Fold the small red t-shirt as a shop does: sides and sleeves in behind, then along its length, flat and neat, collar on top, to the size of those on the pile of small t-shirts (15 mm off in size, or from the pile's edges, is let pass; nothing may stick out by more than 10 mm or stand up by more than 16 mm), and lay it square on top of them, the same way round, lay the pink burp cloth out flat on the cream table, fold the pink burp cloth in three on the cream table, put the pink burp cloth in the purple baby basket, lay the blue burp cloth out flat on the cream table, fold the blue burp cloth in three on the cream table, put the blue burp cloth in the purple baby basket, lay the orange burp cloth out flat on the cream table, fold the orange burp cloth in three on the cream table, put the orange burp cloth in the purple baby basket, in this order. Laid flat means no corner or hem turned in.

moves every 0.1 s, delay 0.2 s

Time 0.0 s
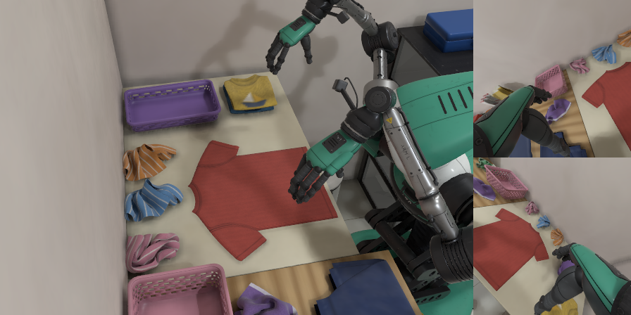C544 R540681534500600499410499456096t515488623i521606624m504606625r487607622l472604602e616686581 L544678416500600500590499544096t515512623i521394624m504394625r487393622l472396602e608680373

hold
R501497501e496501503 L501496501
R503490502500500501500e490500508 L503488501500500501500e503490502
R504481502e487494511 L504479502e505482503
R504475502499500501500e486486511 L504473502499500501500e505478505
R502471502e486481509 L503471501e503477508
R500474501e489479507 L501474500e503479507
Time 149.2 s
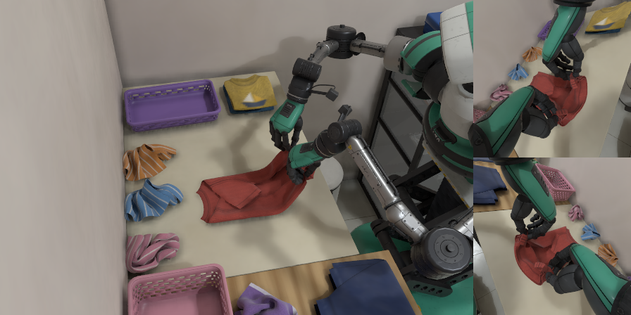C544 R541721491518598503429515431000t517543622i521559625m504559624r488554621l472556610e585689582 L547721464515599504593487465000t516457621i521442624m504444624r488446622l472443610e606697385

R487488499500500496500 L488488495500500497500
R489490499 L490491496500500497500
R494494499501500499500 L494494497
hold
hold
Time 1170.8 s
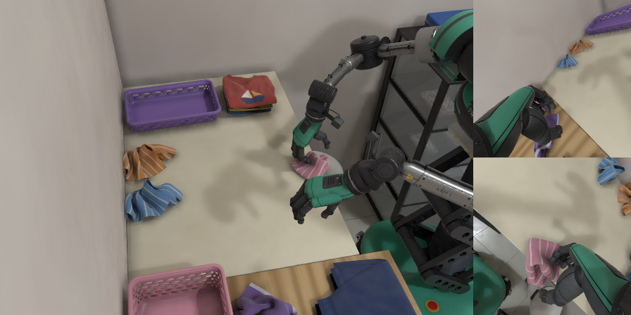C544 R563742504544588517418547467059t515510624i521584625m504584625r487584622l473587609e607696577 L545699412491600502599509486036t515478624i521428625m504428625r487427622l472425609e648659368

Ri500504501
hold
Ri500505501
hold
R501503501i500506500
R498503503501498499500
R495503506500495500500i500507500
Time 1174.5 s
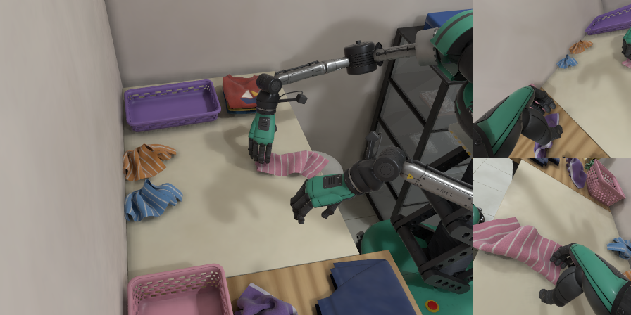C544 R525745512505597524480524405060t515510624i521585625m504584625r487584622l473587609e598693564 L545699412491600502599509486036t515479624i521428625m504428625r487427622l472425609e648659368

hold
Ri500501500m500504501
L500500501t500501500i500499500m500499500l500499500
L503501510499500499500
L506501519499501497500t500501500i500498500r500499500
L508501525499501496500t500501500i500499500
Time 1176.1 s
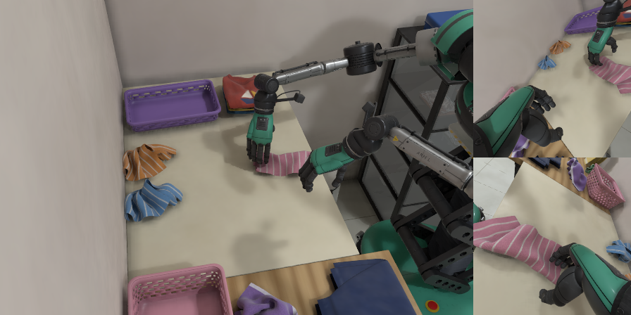C544 R524745512504597523482523404060t515510624i521584626m504584625r487584622l473587609e598692562 L555704441505600499598495482044t514483624i521424625m504423625r487423622l472421609e637657376

L508513532499501495500t500502500i500498500m500498500r500498500l500498500e484499517
L508515532499502495500e483501520
L508516532499502495500t500502500i500498500m500498500r500498500l500498500
L508516531499501495500
L508517531499501495500t500502500i500498500m500498500r500498500l500498500
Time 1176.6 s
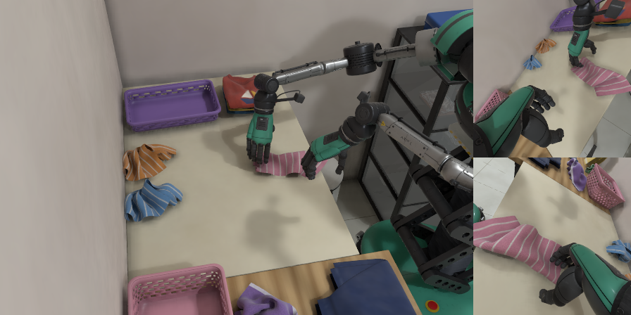C544 R524745512504597523482523404060t515510624i521585625m504585625r487584622l473587609e598693563 L559711458514599496597485480049t515485624i521421625m504421625r487421622l472419610e628657385

L507517530499501495500m500499500
Ri501500500 L507518529499501495500t500502500i500498500m500498500r501498500l501498500
Rm501504500 L506518527499501495500m500499500
L506517527500501496500r500499500e489504522
L506517527500501498500
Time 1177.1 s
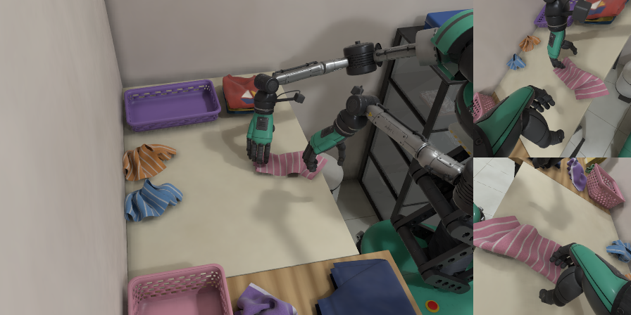C544 R524745512504597523482523404060t515510624i521584625m504585625r487584622l473587609e598692562 L564720474524597494595475479054t515487624i521419625m504418625r488418622l472416610e620660397

Rm500504501 L505518526
L505520525500500500500
L505522523
Ri499499500 L504522518
L503521513
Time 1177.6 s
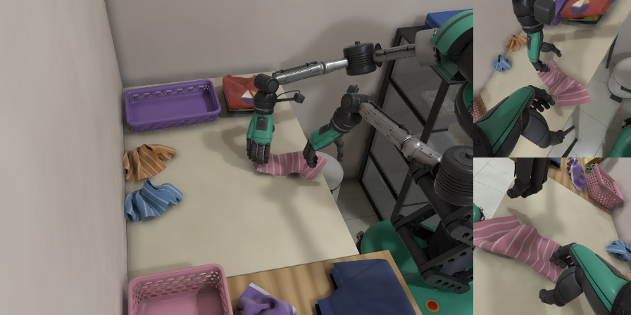C544 R524745512504597523482523404060t515510624i521584625m504585625r487584622l473587609e598693563 L567730488527596493594472478055t515488624i521418625m504418625r487418622l473415610e615664408

L501521507
L500522503
R500503500 L499523500e500508503
L500522500
L500514500
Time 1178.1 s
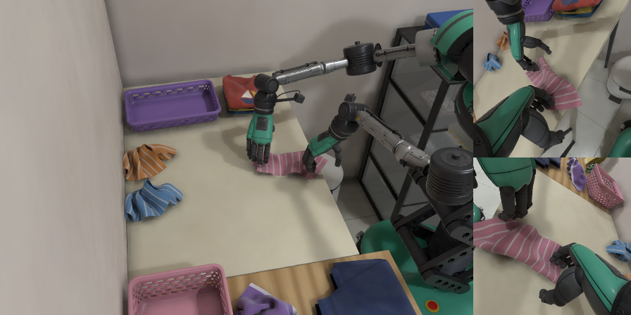C544 R524745512504597523482523404060t515510624i521584625m504585625r487584622l473587609e598693563 L568741493527596493594472478055t515488624i521418625m504418625r487418622l473415610e613670414

Rm499503502 L500505500
hold
hold
Ri500501500m500504501
hold
Ri501501500
L499501500
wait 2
R499504500 L500501501500498500500
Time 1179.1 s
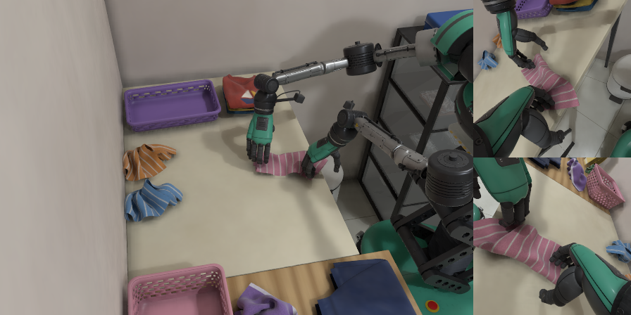C544 R524745511504597523482523404059t515510624i521584625m504584626r487584622l473587609e598693562 L568746493526596494594473478054t515488624i521419625m504418625r487418622l473415610e614673415

R497504499499500500500 L500501502500495500500
R495504499498500500500m500505500 L501501503500493500500
R495504499498500500500 L501501504500493500500
R495504498498500500500 L501501505500492500500
R494504498497500500500i499501501m499505501 L501501505500491500500i500499500
R493504497497500500500 L502501505500491501500
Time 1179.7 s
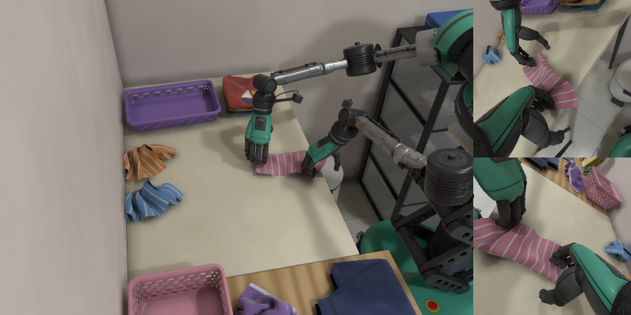C544 R522746511503598520482520404059t515510624i522584625m504584625r487584622l473587609e597693561 L568746494526596496595473486054t515488624i521419625m504418625r487418622l473415610e613673416

R493505497497500500500i499502500 L502501505500491501500
R493505497497500500500 L502501506500491500500
R493505497497500501500 L501501506500490500500m499499500
R493505498497500501500m500503501 L501501505500491500500i500499501e499498508
R494505498497500500500 L501501504500491500500
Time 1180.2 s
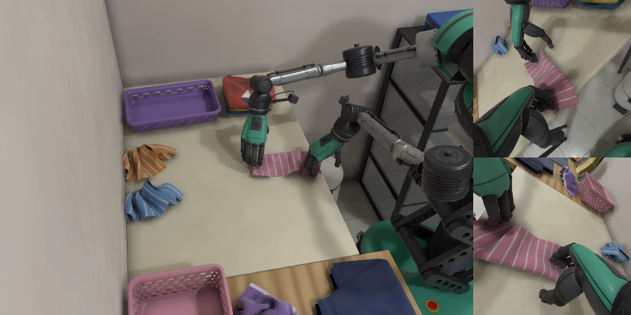C544 R519746509502599513483513402060t515510624i521584626m504585625r487584622l473587609e596693558 L569746497525597501597475502055t515488624i521418625m504418625r487418622l473415610e613674420

R495505498498500500500 L502501504500492500500
R495505498498500500500 L501501504500493500500m501500500
R495505498498500500500 L501502504500494500500
R495505498498501500500 L501502504500494500500i501500499
Ri501500500m499502502
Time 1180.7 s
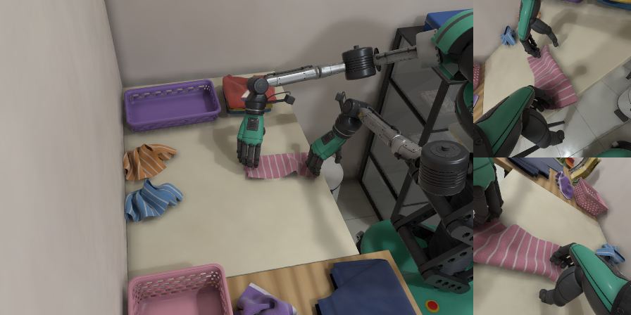C544 R516747508501600507483507402060t515510624i521585626m504585625r487584622l473587609e595692555 L570746499524597505595476518055t515488624i521418626m503418625r487418622l473415610e612673423

hold
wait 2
Lm499501500
Ri499499500m500503501
L499498500
L499492500i500501500
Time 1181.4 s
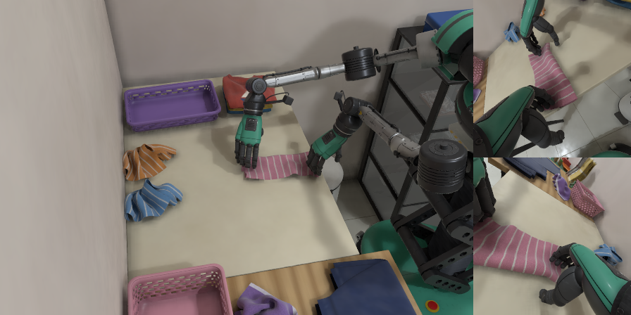C544 R514747507500600504482504402060t515510624i522585626m504584626r487584622l473587609e595692553 L570747501523597506594476523055t515488624i521418625m504418625r487418622l473415610e612674425

L498488500
L498486499
Rm499503500 L497487499
L495490499
L491493499m501499500
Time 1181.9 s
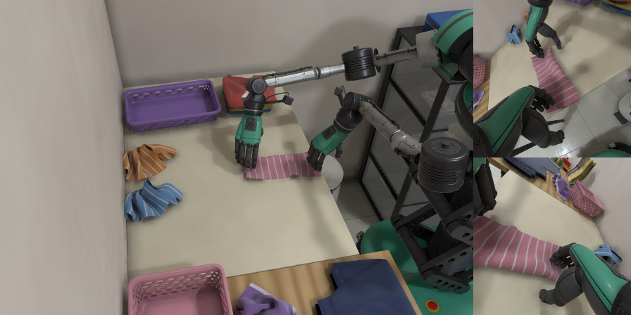C544 R514747507500600504482504402060t515510624i521584626m504584626r487584622l473587609e595692553 L570741500523597506594476523054t515488624i521418625m503419625r487418622l473415610e612672424

L487494499
L483494499
Ri501500500 L480495498
Rm499502501 L480498498e500505506
L482502498e501512506
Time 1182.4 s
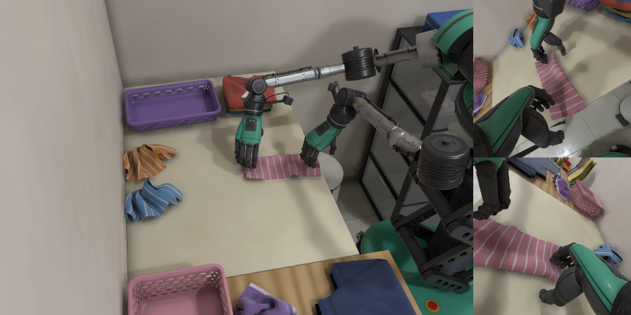C544 R514747507500600504482504402060t515510624i521584626m504585625r487584622l473587609e595692553 L564738500524597506594475523055t515488624i521418625m504418625r487418622l473415610e612671425

Rm499502502 L486507498e502517505
L490511499e502516504
L494513500e502513504
Rm500502501 L497513500e502511502
L498513500e502511501
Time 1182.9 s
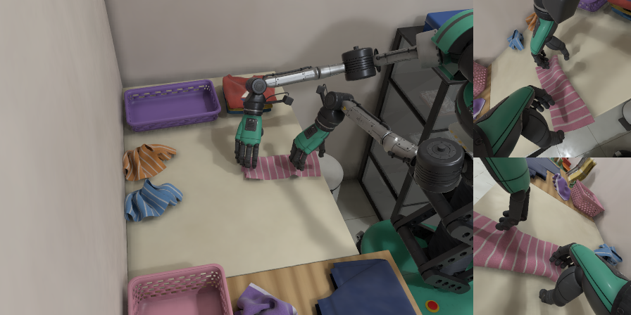C544 R514747507500600504482504402060t515510624i521584625m504584625r487584622l473587609e595692553 L556741499524597506594475523055t515488624i521418625m504418625r487418622l473415610e612676428

L499513500e502512501
Ri499500500 L500510500e502510501
hold
hold
L499500500
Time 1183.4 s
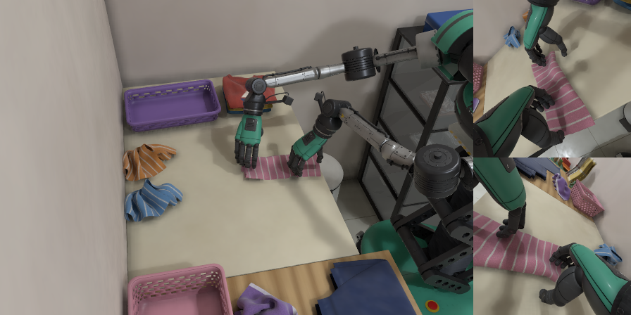C544 R514747507500600504482504402060t515510624i521584625m504584625r487584622l473587609e595692553 L556746499524597506594475523055t515488624i521418625m504418625r487418622l473415610e613682429

hold
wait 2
R501503501 L500492500t500499500i500501500m500501500r500501500l500501500
R500502501 L500483500t500498500i500502500m500502500r500502500
R500500501 L499479500t500496500m500501500r500506500l500506500
R501499500 L500480500t500498500i500502500m500502500r500502500l500501500
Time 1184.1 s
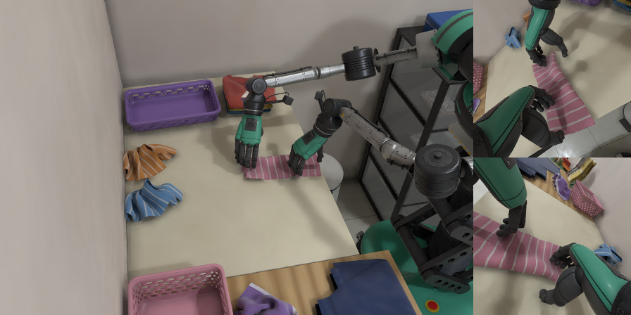C544 R514747507500600504482504402060t515510624i521584625m504585625r487584622l473587609e595692553 L556744499524597506594476523054t515488624i521419625m504418625r487418622l473416610e613682429

R500498500 L500483500500500501500t500497500i500502500r500505500l500505500
R500497500m500501500 L500485500500501501500t500493499i500504500m500503500r500499500l500499500
R500495500 L500486499500503502500t500501500i500501500m500501500
R500495500m500500499 L500486496500503503500t500501500l500499500
R500495500m500499499 L500486494499504503500t500503500m500501500
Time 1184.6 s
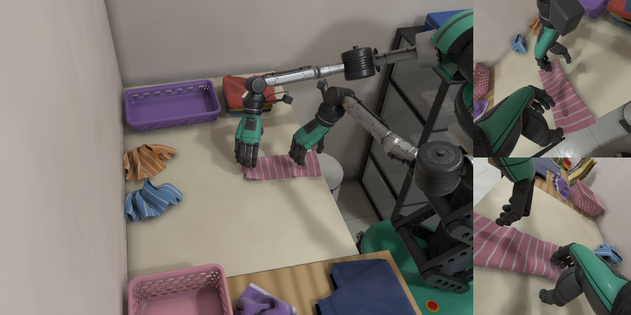C544 R514746507501600505482505402060t515510624i521584625m504586626r487584622l473587609e595691553 L556735499522597506595477522044t515481624i521423625m504421625r487423622l473420610e613678427

R500495500m500498499 L500485493499504503500r500501500
R500494500m500499500 L500485491500504503500
R501494500 L499484489500504504500e501490484
R501495500 L498484486500504504500t500495500i500502500m500501500l500501500
R501495500 L499485483500504503500t500499500r500501500l500500499
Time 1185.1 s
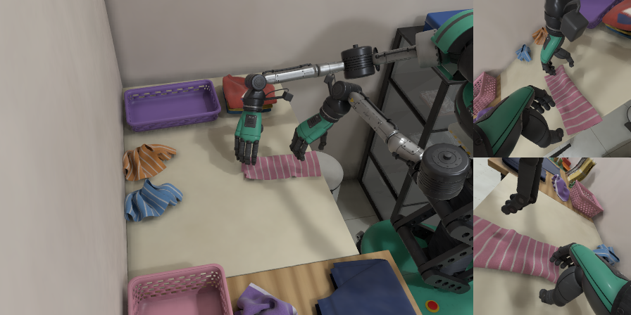C544 R514743507501600505482505402060t515510624i521584625m504585625r487584622l473587609e595691554 L555727495517599504597483515047t515484624i521422625m504422625r487422622l473420610e613675422

R500494500 L498486481500505503500t500497500l500501500
R500494499 L497486478500505504500t500501500m500501500r500501500
R500495500 L497486475500504504500t500496500i500501500r500501500l500502500
R500495500 L497487473500504504500t500500501m500502500r500501500l500501500
R500494500 L496487471500505504500t500497500i500502500m500501500r500501500l500501500
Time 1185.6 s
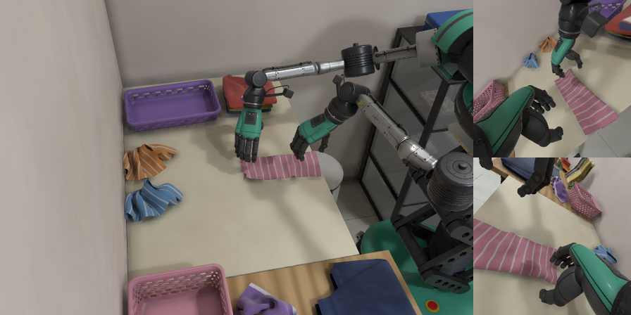C544 R514740507501600505482505402060t515510624i521584625m504585625r487584622l473587609e594690555 L554719485509600502599490507043t515482624i521424625m504424625r487423622l473421610e615671411

R500494500 L496488469500505503500t500501500i500501500m500501500r500501500l500501500e511493472
R500494500e499496503 L496490468500504503500r500501500
R500495500 L496492467499504503500t500501500i500499500r500501500l500501500
R500494500 L496492467500504504500i500501500m500501500r500501500l500501500
R501495500 L496493466500504503500i500499500m499500500r500501500
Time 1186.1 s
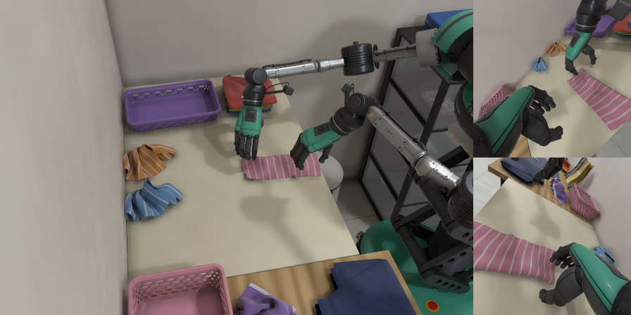C544 R514738507501600505482505402060t515510624i521584625m504585625r487584622l473587609e594689556 L551713468503600502600497499040t515481624i521426625m504425625r487424622l473423609e620669396

R501495500 L495494466500504503500t500495500i500502500m500501500r500501500l500501500
R500496500 L495495467500503503500t500499500m500501500r500501500l500501500
R500496500 L496497468500503503500t500497500
R500496500 L496497468500503502500t500501500m500501500r500501500l500501500e517498482
R501496500 L495497468500503502500e517497483
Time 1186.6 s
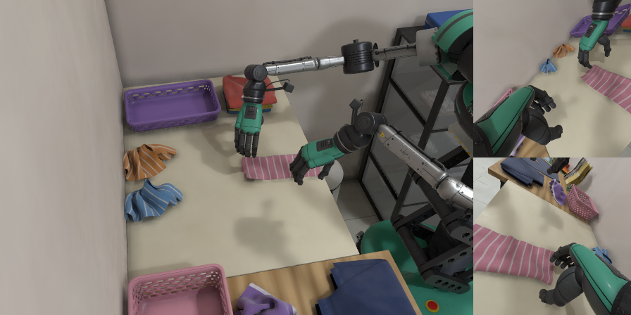C544 R514735507501600505482505402060t515510624i521584625m504585625r487584622l473587609e594688556 L549710451497600501600503492037t515478624i521427625m504426625r487426622l473424609e629669383

R501496500 L495497468500503503500t500501500i500499500m500499500r500501500l500501500
R500496500 L496500468500503503500i500501500m500501500
R499496500 L496499471500502502500
L497499481
hold
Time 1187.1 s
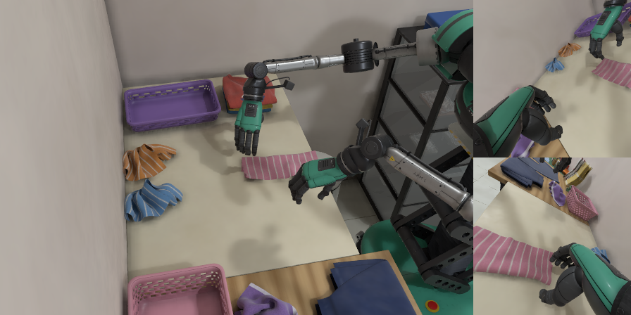C544 R514733507501600505482505402060t515510624i521584625m504585625r487584622l473587609e594687557 L547709433492600502599508486037t515479624i521427625m504427625r487427622l473425609e639669375

hold
hold
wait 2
L501499500
hold
hold
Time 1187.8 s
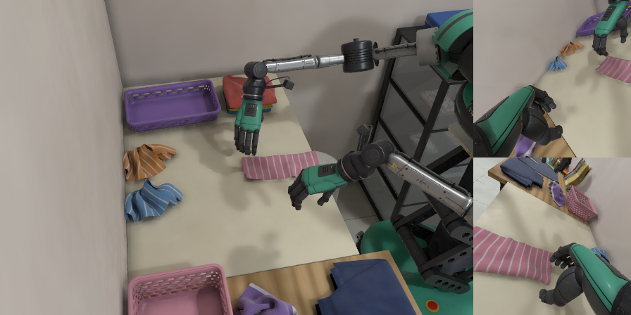C544 R514733507501600505482505402060t515510624i521584625m504585625r487584622l473587609e594687556 L546709430492600502599508486036t515479624i521428625m504428625r487427622l473425609e641669373

hold
R508497500501504500500
R515496500502508499500m500499500
R518496501502510499500 L501499501
R518495500501511499500t500501500
R519495499501512499500i500499500
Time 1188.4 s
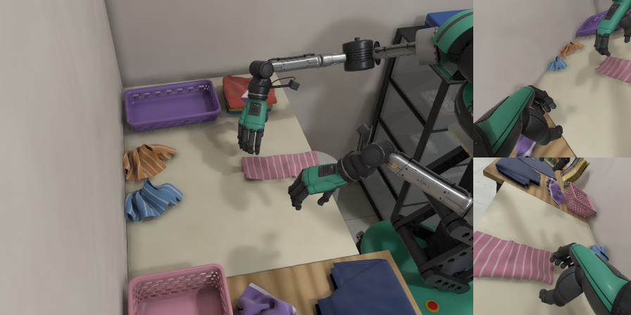C544 R518732507502600506475507404060t515510624i521584625m504584625r487584622l473587609e596689561 L546709430492600502599508486036t515479624i521428625m504428625r487427622l473425609e641669373

R519496499501512499500
R520497499502513499500
R521497499502513498500t500501500r500499500l500499500
R521497499502514498500m500499500
R521498499502515499500l500499500
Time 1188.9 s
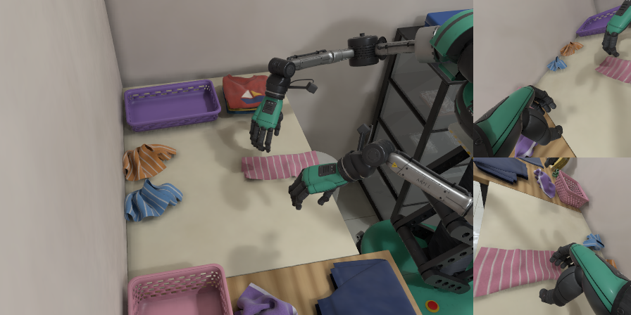C544 R529730507505600508454509412058t515510624i521584625m504584625r487584622l473587609e602692573 L546709430492600502599508486036t515479624i521428625m504428625r487427622l473425609e641669373

R521498498502516499500i500499500e510496516
R522498498502516498500i501500500r500499500l500499500
R522498498502517498500i500499500
R522499498502517498500
R521499498502517499500i500499500m500499500
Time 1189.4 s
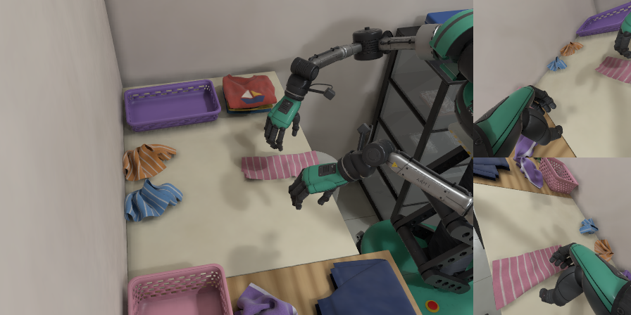C544 R541729506510599509431513429057t515511624i521583625m504583625r487583622l473585609e608691582 L546709430492600502599508486036t515479624i521428625m504428625r487427622l473425609e641669373

R520499498502517499500
R519500498502517498500
R519501497502516497500
R519505497502515497500
R519508497501515497500
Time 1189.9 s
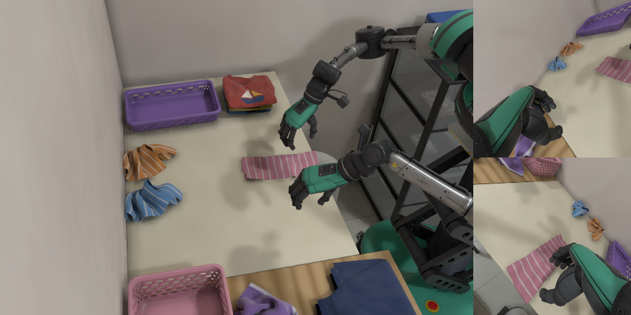C544 R552729505515599508413517454056t515511624i521582625m504582625r487583622l473585609e611691585 L546709430492600502599508486036t515479624i521428625m504428625r487427622l473425609e641669373

R517511497501514497500
R515514497501514497500
R511516498501513497500
R507516498501511498500
R504516499501507499500
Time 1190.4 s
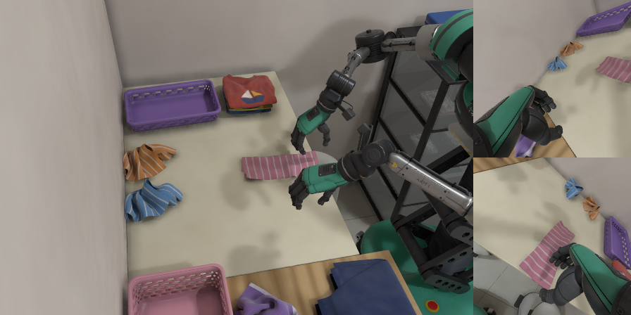C544 R561735504522598504405522479056t515511624i521582625m504582625r487583622l473585609e611694584 L546709430492600502599508486036t515479624i521428625m504428625r487427622l473425609e641669373

R502517500501504499500
R500518500
R500519500
R500512500
R501504500
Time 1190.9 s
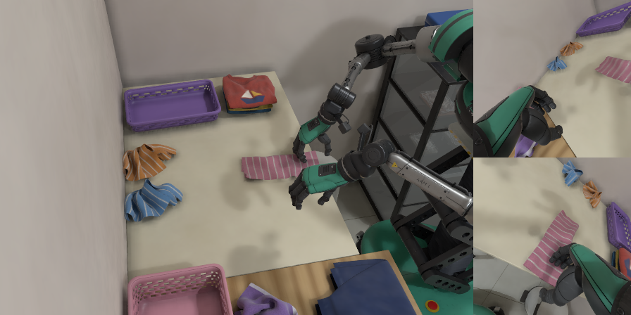C544 R562744503524597503404525489056t515511624i521582625m504582625r487583622l473585609e612698582 L546709430492600502599508486036t515479624i521428625m504428625r487427622l473425609e641669373

R504502501
R506502501
R508502501
R509502502
R510502502
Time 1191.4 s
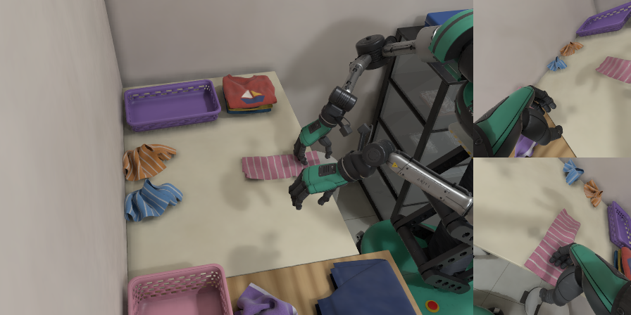C544 R564746503523597503403524489056t515511624i521582625m504582625r487583622l473585609e613699583 L546709430492600502599508486036t515479624i521428625m504428625r487427622l473425609e641669373

R510502502
R509502501e501497505
R508502501
hold
R502502501500500499500
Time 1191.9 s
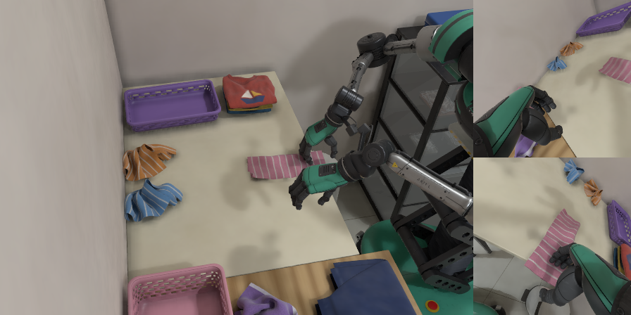C544 R568746504523597503403523489056t515511624i521582625m504582625r487583622l473585609e615698585 L546709430492600502599508486036t515479624i521428625m504428625r487427622l473425609e641669373

hold
Rm500501500
L500500501500501500500i500499500m500499500
R500501505500497499500 L499502507499502500500
R498501509500495499500m501501500 L499504514499503499500t500501500r500499500l500499500
R497502511500493500500i500501500 L498505518499504498500i500499500
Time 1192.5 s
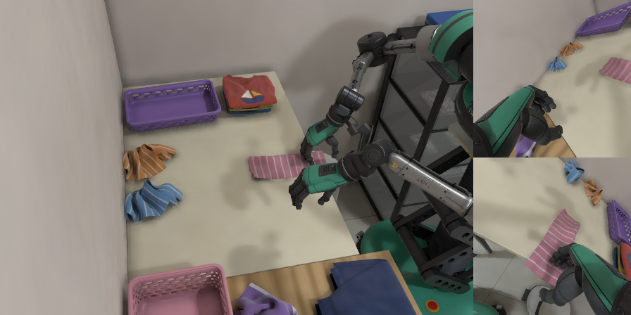C544 R569746504523597503403523488056t515511624i521582625m504582625r487583622l473585609e615698586 L546709431492600502599508485037t515479624i521428625m504427625r487427622l473425609e641669373

R496501511500493500500 L498505519500505498500t500501500i500499500m500499500r500498500l500498500
R496501512500493500500 L498506520500505498500t500501500r500499500l500499500e490499509
R496501513500492500500 L498506522499505499500t500502500i500498500m500498500r500498500l500499500
R495501514500491500500m499500500 L498506524499505499500m500499500r500499500l500499500
R494501516500490500500i500502500 L498507525499505498500m500498500r500498500l500498500
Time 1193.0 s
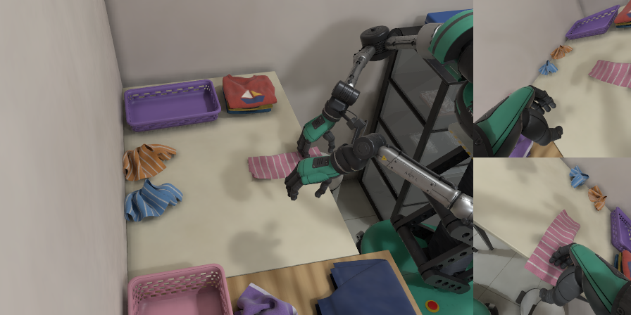C544 R567746509522597505405523476056t515511624i521581625m505582625r487583622l473585609e617695590 L545712440495600501597505477039t515480624i521426625m504426625r487425622l472423609e636670377

R494501516500490500500 L497507526499506497500t500501500m500499500r500499500
R495501516500490500500 L497507527499507497500t500502500i500499500m500498500r500498500l500498500
R495501516500489500500 L498507527499507498500m500499500r500499500
R494501516500488500500m500500501 L498508527499506498500t500502500i500498500m500499500r500499500
R494501516500489500500 L498508526500506498500r500499500l500499500e487500518
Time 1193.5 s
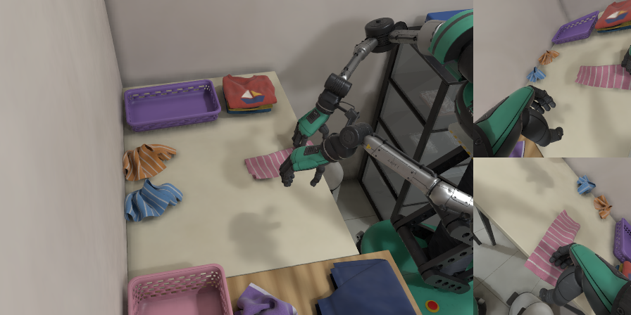C544 R563746517520598509411522460056t515511624i521582625m504582625r487583622l473585609e621690595 L544716454499600499594500466044t515482624i521424625m504423625r487423622l472421609e628671385

R494501516500490500500i499501501 L497507526500506498500i500498500m500499500
R495501515500490499500 L497506524499505498500t500501500r500499500l500499500
R495501514500490499500 L498506522499505498500t500501500m500498500r500498500l500499500
R495501513500491500500 L498506520499505499500r500499500l500499500
R495501512500492500500 L498505519500504499500t500502500i500499500r500499500l500498500
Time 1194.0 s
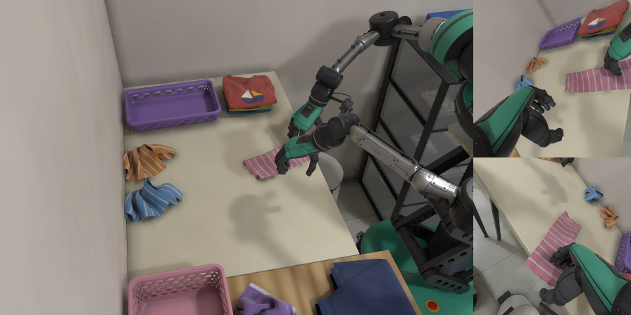C544 R560746525517598512421521443056t515511624i521583626m504582626r487583622l473585609e624686599 L543720468504600498590496457047t515484624i521422625m504422625r487422622l472420609e621672395

R496501511500492500500 L498505519500504498500r500499500
R497501510500493500500i500500499m500501499 L499504517500504499500
R498501507 L499502510
L500501503500501500500
L500500500
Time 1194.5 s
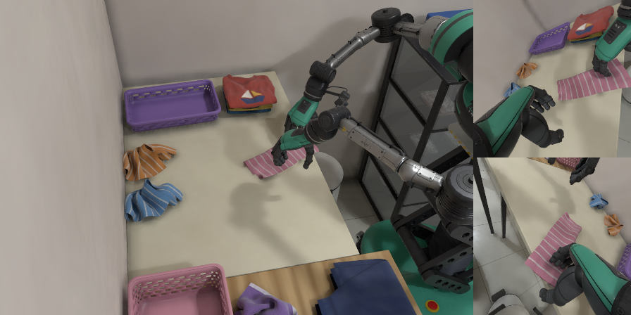C544 R558746530515598514429520433056t515511624i521583625m504582625r487583622l473585609e626684601 L542722477506600497586493450050t514486624i521421625m504421625r487420622l472418609e617673403

hold
L499500501i500499500m500499500r500499500
Ri501499500m500500501 L498501506499500500500
L496504512499501499500t501502500i500498500m500498500r500498500l500498500
L495506515499502499500
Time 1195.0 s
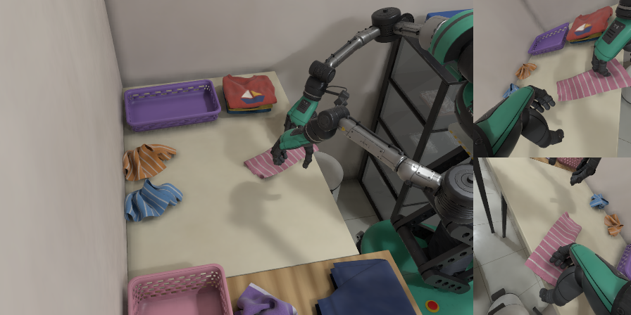C544 R558746530515598514429520433056t515511624i521583625m504583625r487583622l473585609e626684601 L542723478506600497586493449050t514486624i521421625m504420625r487420622l472418609e617673404

L495507516499503499500t500502500i500498500m500498500r500498500l500498500
L495508516499503499500
Ri500499501 L494509517499503499500t500502500i500498500m500498500r500498500l500498500e495500521
L494511517499502499500t500502500i500498500m500498500
L494512517499502499500t500502500i500498500m500498500r500498500
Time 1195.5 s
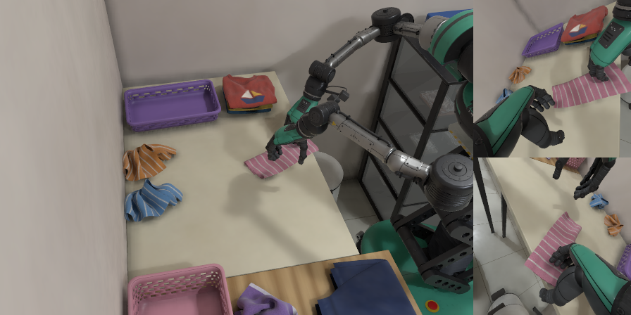C544 R558746530515598514429520433056t515511624i522582625m504582626r487583622l473585609e626684601 L539726486508599494583490446055t515488624i521418625m504418625r487417622l472415609e614674413

Ri499500500m500500499 L494514517499503498500t500502500i500498500m500498500r500498500l501499500
L494515516499503499500t500502500i500498500m500498500l501498500
L494515515499502500500l500499500
L494516514500502500500
Rm500500501 L494517512
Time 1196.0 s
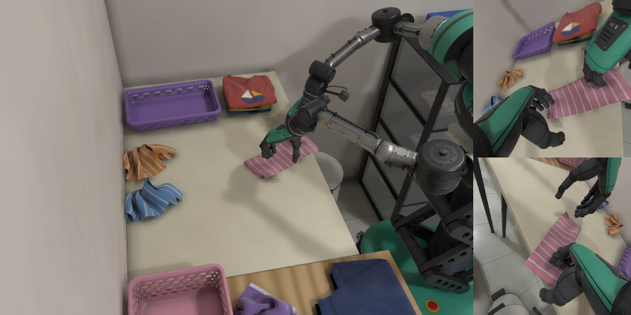C544 R558746530515598514429520433056t515511624i521582626m504582625r487583622l473585609e626684601 L536734494511599492580486442061t515491624i522415625m504415625r487415622l473412609e612676426

L495517510
L497517507
L498516503
Ri500500499 L499515501
L500514500
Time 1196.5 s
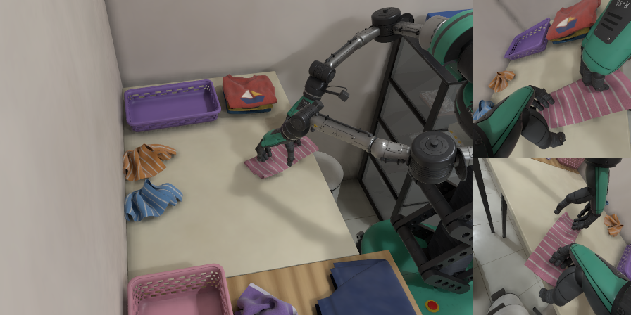C544 R558746530515598514429520433056t515511624i521582626m504582626r487583622l473585609e626684601 L533743499511599492579486441062t515491624i522415625m504415625r487415622l472412609e613680438

L500508500
Ri501500500
L500500500
hold
R500500500500499500500m500501499 L500500500500499500500
R500501499500497500500 L502500497500497500500
R499501498500495500500i500500501m500501500 L504500493500495500500
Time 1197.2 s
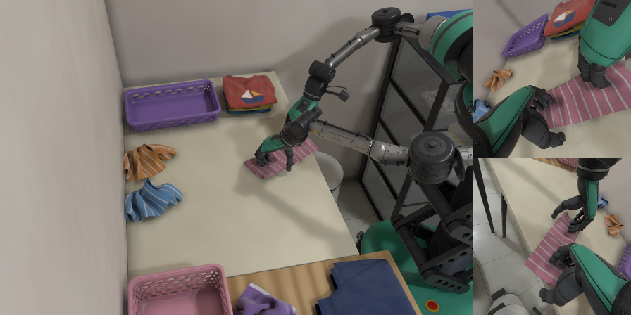C544 R558746530515598514429520433056t515511624i521582625m504582625r487583622l473585609e626684601 L533747499511599492580486441062t515491624i522415625m504415625r487415622l472412609e614683440

R498500496500495499500 L506500490499494499500
R498500496501494499500i500501501 L506500490499494499500e498496483
R499501496501494500500i500502500 L506500491500494499500e499495483
R499501496500494500500 L506500490500493499500i499500500e500498483
R498501496500493500500i500503500 L508500490500493499500
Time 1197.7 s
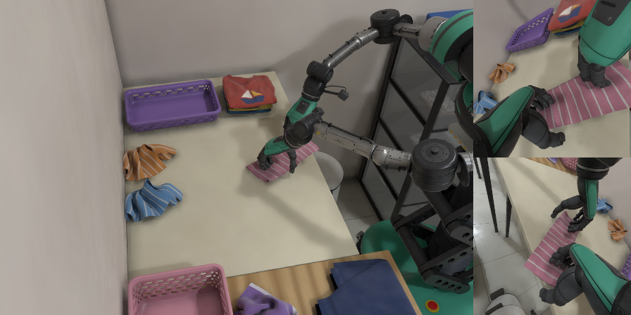C544 R557746529514598515435521427055t515511624i521581626m504582625r487583622l473585609e625685600 L535747496512599492584486448062t515491624i522415625m504415625r487415622l472412609e613682433

R498501496500493500500 L508500490500493500500
R498501495500492499500 L509500490500492500500
R498501495500492499500i500503500 L510500490500492499500
R498501496500492500500 L510500490500492499500
R499501495500492500500 L510500490499492499500
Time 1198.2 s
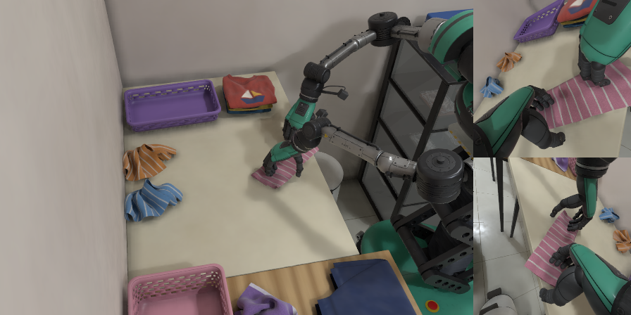C544 R556746527512598517444520420055t515511624i521581626m504582625r487583622l473585609e623686598 L539747491513599494590486460062t515491624i521415625m504415625r487415622l472412609e614682424

R499501495500491500500 L511500490499491499500
R499501495500491500500i500503500 L512500490500491499500
R499501495500491500500 L513500491500490499500
R499501494500491499500 L514500492500490498500i501500501
R500501495501490499500 L515500492500491498500e502496490
